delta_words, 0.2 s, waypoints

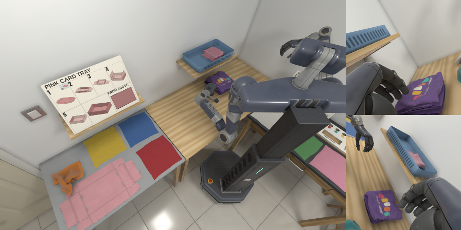R 847 768 1102, -24 97 3, -96 -24 14, 41, tips 15 19 125, 21 75 125, 4 75 125, -13 76 122, -28 78 109. L 349 1003 949, 41 81 42, -37 57 -73, 34, tips 15 -22 124, 21 -72 125, 4 -71 125, -13 -72 121, -28 -74 109. Base. Camera 1225, 2 81 58, 100 -2 0

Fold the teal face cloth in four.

R right 1 down 26 tipaway 0 open 1t500499500i500500500m500500500r500500500l500499500 L down 25 open 1t500500500i500501500m500500500r500500500l500501500 B500500500
